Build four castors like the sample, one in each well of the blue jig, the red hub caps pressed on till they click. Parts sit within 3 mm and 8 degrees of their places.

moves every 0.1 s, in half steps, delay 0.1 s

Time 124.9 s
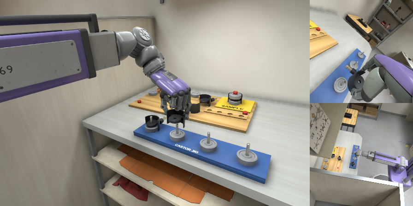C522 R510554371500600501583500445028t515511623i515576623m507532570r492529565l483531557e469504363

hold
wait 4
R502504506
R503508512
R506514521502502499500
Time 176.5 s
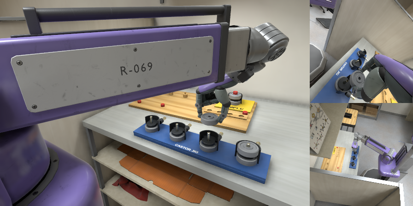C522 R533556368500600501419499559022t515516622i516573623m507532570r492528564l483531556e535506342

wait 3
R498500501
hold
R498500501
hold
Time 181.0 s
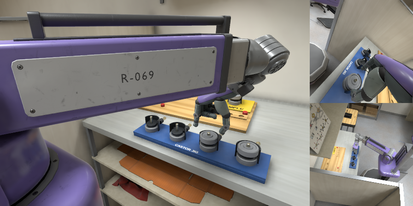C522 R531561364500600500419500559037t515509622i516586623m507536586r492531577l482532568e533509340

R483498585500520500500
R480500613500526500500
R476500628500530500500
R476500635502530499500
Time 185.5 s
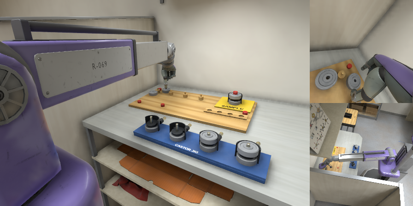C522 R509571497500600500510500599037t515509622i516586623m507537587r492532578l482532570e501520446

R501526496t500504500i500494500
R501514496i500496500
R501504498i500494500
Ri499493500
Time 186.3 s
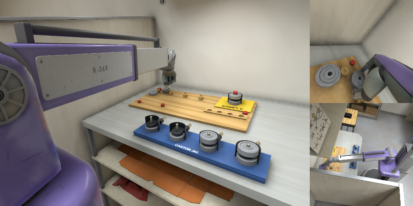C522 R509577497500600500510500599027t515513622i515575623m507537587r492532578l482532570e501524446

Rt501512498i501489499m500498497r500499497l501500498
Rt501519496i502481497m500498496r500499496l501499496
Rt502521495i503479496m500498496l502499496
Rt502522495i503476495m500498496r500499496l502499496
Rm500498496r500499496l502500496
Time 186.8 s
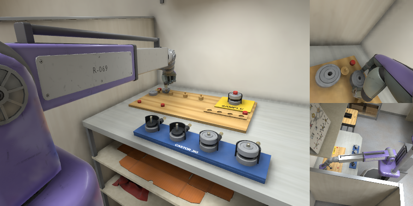C522 R509577497500600500510500599023t515516622i515574623m507535583r492531575l483531566e501524446

R499486496m500498496r500499496l501499496
R500470494t502523495m500499496r500499496l501499496
R501444479502494499500m500499496r500499496l500499496
R502418454502486499500m500499496r500499496
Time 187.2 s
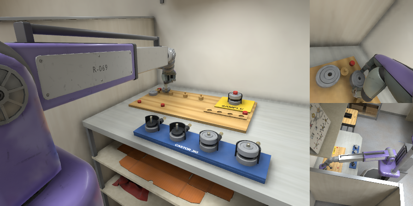C522 R509574497500600500510500599022t515516622i515573623m507533579r492530571l484530562e501521446

R501408419500474500500m500499496r500499496
R501424388498462501500m500499496r500499496l500501498
R503448365498452501500
R501476357501450502500m500500497r500500496
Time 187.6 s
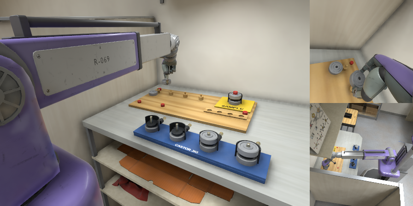C522 R509558480501600500489500599022t515516622i515573623m507532574r492528567l483530558e506506426

R502490352501448502500
R502498352498448501500
R502500352498448501500m500501498r500501498
R501500355498448501500
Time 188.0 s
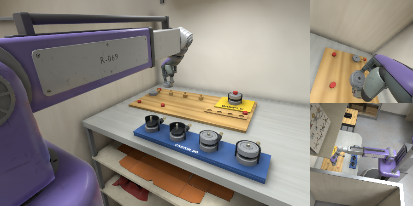C522 R509556451501600501455500589022t515516622i515573623m507532571r492528565l483531557e512505403

R502500354498450501500
R502500352496448501500
R502500354496448501500
R502500354496448501500
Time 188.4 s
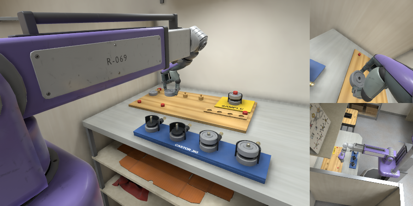C522 R509556421501600501427500568022t515516622i515573623m507533570r492529564l483531557e516505383

R502500359498450501500
R501500365498452501500
R501500386496460501500
R500500409496468501500
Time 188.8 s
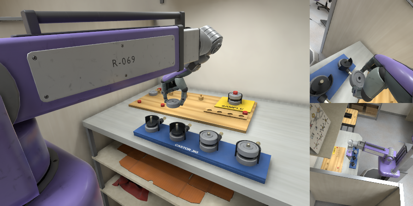C522 R509556394500600502409500541022t515516622i515573623m507533570r492529564l483531557e518505366

R502500437496478501500
R501500467496488501500
R502500485
hold
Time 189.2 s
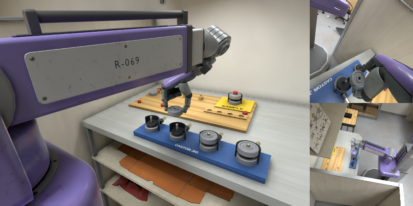C522 R509556383500600501404500528022t515516622i515573623m507533570r492529564l483531557e519506362

hold
hold
R499500498500498500500
hold
hold
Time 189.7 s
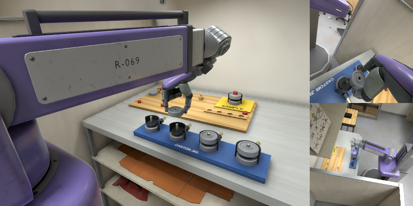C522 R510556383500600500404500527022t515516622i515573623m507533570r492529564l483531557e519506362

hold
hold
hold
hold
hold
R500500500
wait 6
R500506492
R502514483
R502518477
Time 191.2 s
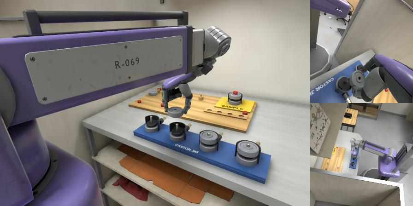C522 R509556383500600500404500527022t515516622i515573623m507533570r492529564l483531557e519506362

R502518477
R502516483
R501514489
R501508496
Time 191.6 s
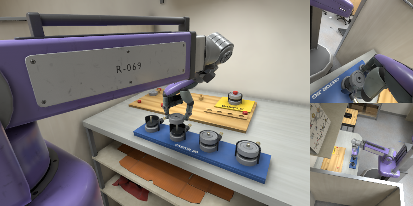C522 R510561378500600500404500527022t515516622i515573623m507533570r492529564l483531557e519510358

R501506498
R501506498
R499506498
R499504498
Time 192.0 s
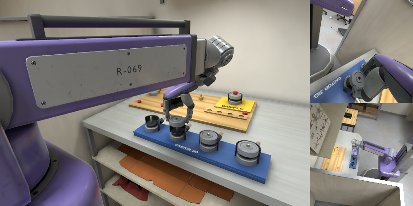C522 R510562378500600500404500527022t515516622i515573623m507533570r492529564l483531557e519511358

hold
R500500500
hold
hold
R499500498
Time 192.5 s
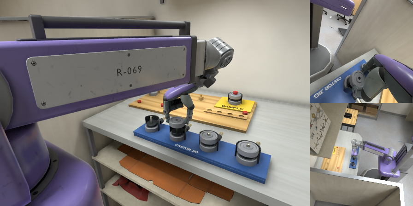C522 R510563378500600500404500527022t515516622i515573623m507533570r492529564l483531557e519511358

R499504498
R501508498
R502512499t502517496i502483497
R500510500t501506499i501494499r500500499
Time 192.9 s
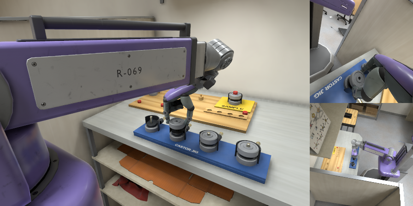C522 R510564378500600500404500527022t515516622i515573623m507533570r492529564l483531557e519512358

R500506500t500499500i500501500r500500499
Rr499500500
Rt500499500r499500500
R499500498t500499500i500501500r500500499
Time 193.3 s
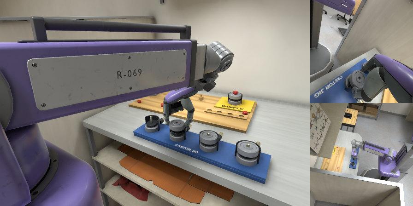C522 R510566378500600500404500527025t515514622i515576623m507533570r492529565l483531557e519513358

Rt500497500i500502500r500500499
Rt500493500i500509500m500500505r500500503l500500503
Rt500491500i500510500m500501510r499501506l500500505
Rt499494500m500501511l499501510
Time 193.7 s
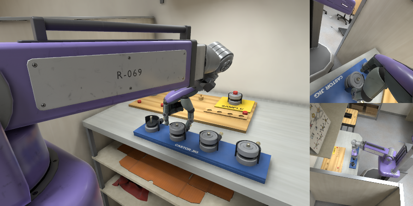C522 R510566378500600500404500527035t515508622i515583623m507533574r492529568l483531559e519514358

R500496500t499500500i500503500m499502510l500501506
R500488500t500503500m499503508r500501503
R500478500r500501503l500501502
R500474500t500502500r500501503l500501502
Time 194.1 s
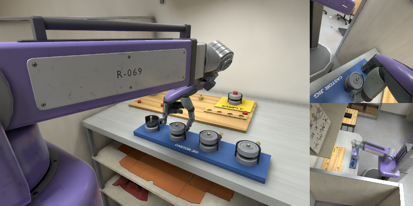C522 R510564378500600500404500527038t515508622i515586623m506535585r492531573l482532565e519512358

R499476504500502500500r500501503l500501502
R495484526500504500500r500501503l500501502
R490492556500506500500r500500503l500500504
R482498594500508500500m500500501
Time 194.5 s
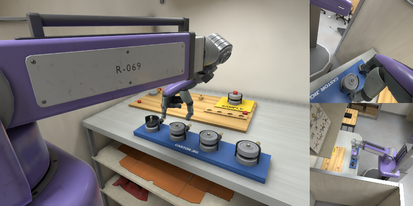C522 R509560382500600500404500529037t515509622i515586623m506536586r492532576l482533567e518509360

R476500620502510499500l500500503
R474500635502512499500
R475500639502514499500
R474498642502514501500
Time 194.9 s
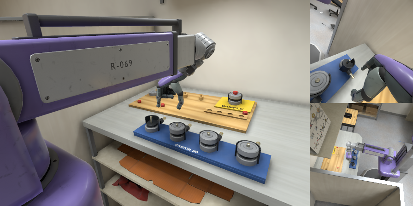C522 R504560410500600499407501537037t515509622i515586623m506536587r492531578l482532570e515509384

R473498638502512501500
R473498640502512499500
R473500640502514499500
R473502640504514499500
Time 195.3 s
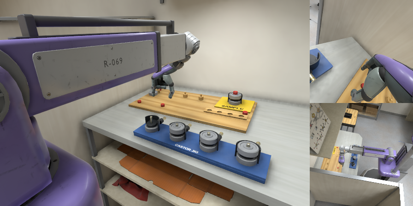C522 R499560438500600499411501545037t515509622i515586623m506536587r492531578l482532570e512509408

R473506640504514501500
R473510640502512501500
R475514637502512499500
R475516633502512499500
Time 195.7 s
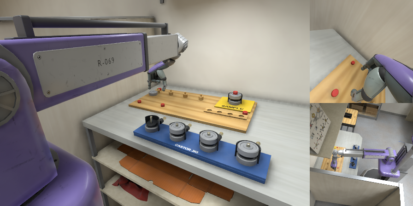C522 R494563466500600499415501552037t515509622i515586623m506536587r492531578l482532570e508511433

R479516622504512499500
R483514598504510499500
R486510570502508499500
R492506539
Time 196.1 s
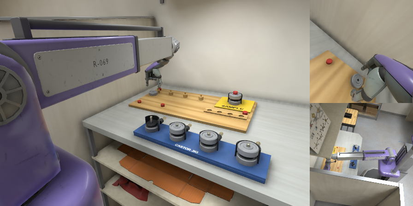C522 R490566486501600499418501557037t515509622i515586623m506536587r492531578l482532570e506513448

R497502519
hold
hold
hold
hold
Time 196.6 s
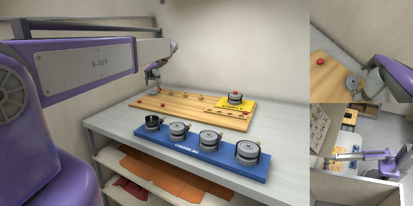C522 R489566490501600500419501558037t515509622i515586623m506536587r492531578l482532570e505515453

hold
hold
R501496498
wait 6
R499502498
R499508498
R499520498
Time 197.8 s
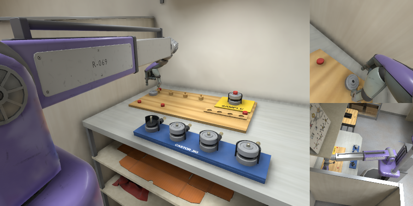C522 R490567490501600500419501558037t515509622i515586623m506536587r492531578l482532570e505515453

R499530498501502502500
R501536498
R501536498t500501500i500498500
R501526498t500504500i500494500
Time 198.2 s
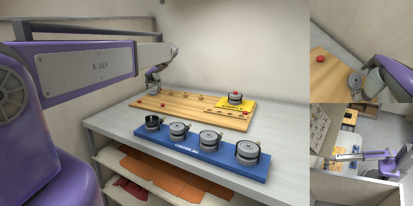C522 R489573490500600500419500559037t515509622i515586623m506536587r492531578l482532570e505522454

R499514496i500496500
Ri500494500
R499498498i500493500
Rt500501500
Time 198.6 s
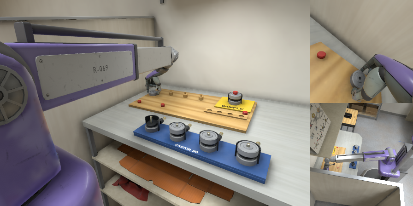C522 R489577490500600500419500559030t515513622i515580623m506536587r492531578l482532570e505524453

Rt500502500i499494500
R501498498t500504500
Rt500502500i500501500
Rt500507499i501494500m500500499r500500499l501500499
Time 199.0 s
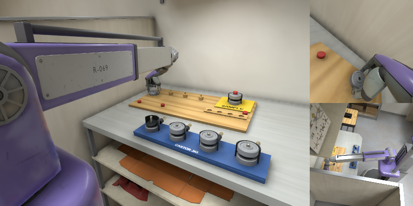C522 R489577490500600500419500559027t515514622i515575623m506536587r492531578l482532570e505524454

Rt501515497i502485498m500498496r500499496l501499496
Rt502521495i503477496l502499496
Rm500498496r500499496l502499496
Rt501523495i502477495m500498496r500499496l502500496
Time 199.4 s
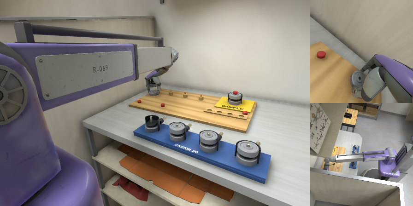C522 R489577490500600500419500559023t515516622i516574623m506534583r492530575l483531566e505524454

R501488496i502477495m501498496r500499496l501499496
R501474496m501499496r500499496l501499496
R500448484502498499500m500499496r500499496l500499496
R498422461502494499500m500499496r500499496
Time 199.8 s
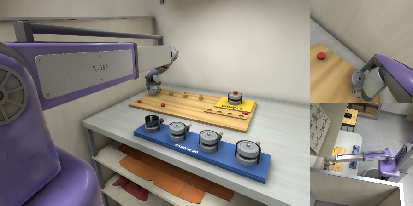C522 R489574490500600500419500559022t515516622i515573623m507533579r492529571l484530562e505522453

R497414426500488500500m500499496r500499496l500500497
R494426394500482500500m500499496r500499496
R495450373500480500500
R495476365498478501500m500500497r500500497l500501499
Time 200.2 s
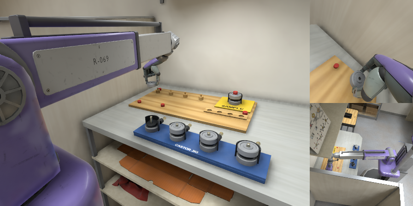C522 R488559474500600501414500551022t515516622i515573623m507531574r492528567l483530558e504509442

R494490361498478501500
R496498360498478501500
R496498360498478501500m500501498r500501497
R496500360498476501500
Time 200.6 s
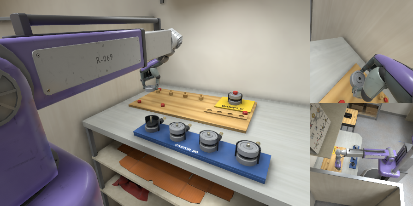C522 R487557446500600501408500538022t515516622i515573623m507532572r492528565l483531557e503506419

R494500361498476501500
R494500361498478501500
R495500365498478501500
R496500375498480501500
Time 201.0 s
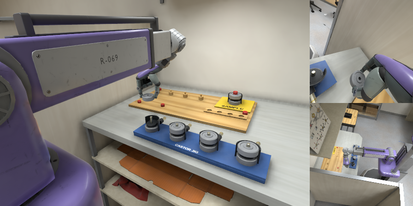C522 R486557415500600501402500521022t515516622i515573623m507532570r492529564l483531557e501506391

R495500396498482501500
R496500416498486499500
R500500444498490499500
R500498471
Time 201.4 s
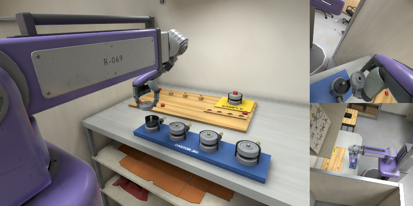C522 R485557398501600501401500512022t515516622i515573623m507532570r492529564l483531557e498506378

R501498487498498501500
hold
hold
hold
hold
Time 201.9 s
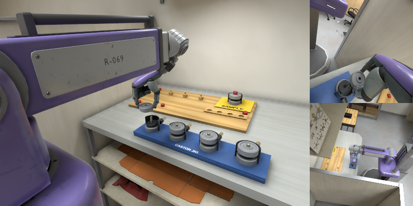C522 R485557397500600500401500511022t515516622i515573623m507532570r492529564l483531557e498506377

hold
R499500498
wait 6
R507506494
R513512488
R520514482
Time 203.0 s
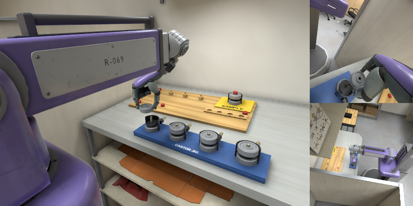C522 R485558396500600500401500511022t515516622i515573623m507532570r492529564l483531557e499507377

R520514482
R515512486
R506508492
R503506497
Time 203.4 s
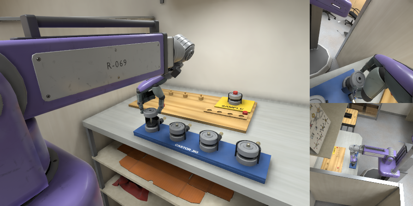C522 R489561394500600500401500511022t515516622i515573623m507532570r492529564l483531557e501509374

R502506499
R501506498
R499506498
hold
